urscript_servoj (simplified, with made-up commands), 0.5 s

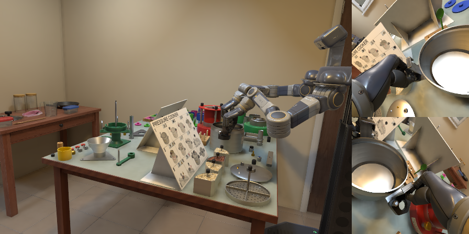R joints 43 82 -87 93 68 -59 23, 556 -114 152, 1 0 -100, 86 51 0, 0, tips 15 38 125, 17 49 125, 6 43 71, -10 40 63, -22 40 57. L joints 40 70 -80 109 37 -93 70, 507 141 152, 1 -1 -100, -98 -18 -1, 0, tips 15 -42 124, 16 -53 125, 7 -43 73, -10 -40 64, -21 -39 58. Torso joints 560. Base. Camera 368 1457 493, 32 -92 -21, -94 -33 4
right: servoj([0.7428, 1.4317, -1.5131, 1.6213, 1.1929, -1.0258, 0.3959])
right: rq_move(255)
right: set_thumb([0.015, 0.038, 0.125])
right: set_index([0.017, 0.049, 0.125])
right: set_middle([0.006, 0.043, 0.071])
right: set_ring([-0.010, 0.040, 0.063])
right: set_little([-0.022, 0.040, 0.057])
left: servoj([0.6962, 1.2189, -1.3989, 1.8944, 0.6484, -1.6186, 1.2140])
left: rq_move(255)
left: set_thumb([0.015, -0.042, 0.124])
left: set_index([0.016, -0.053, 0.125])
left: set_middle([0.007, -0.043, 0.073])
left: set_ring([-0.010, -0.040, 0.064])
left: set_little([-0.021, -0.039, 0.058])
set_torso([0.560])
set_base([0.000, 0.000, 0.0000])

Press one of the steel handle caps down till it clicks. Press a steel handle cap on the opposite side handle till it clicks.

right: servoj([0.7367, 1.4131, -1.5285, 1.6028, 1.1825, -1.0157, 0.3860])
right: set_thumb([0.016, 0.049, 0.122])
right: set_index([0.019, 0.042, 0.122])
right: set_middle([0.006, 0.043, 0.068])
right: set_ring([-0.010, 0.042, 0.060])
right: set_little([-0.021, 0.040, 0.056])
left: servoj([0.6972, 1.2013, -1.4185, 1.8796, 0.6360, -1.6028, 1.2107])
left: set_thumb([0.015, -0.049, 0.122])
left: set_index([0.018, -0.044, 0.123])
left: set_middle([0.007, -0.043, 0.069])
left: set_ring([-0.011, -0.041, 0.060])
left: set_little([-0.021, -0.040, 0.055])
set_torso([0.558])
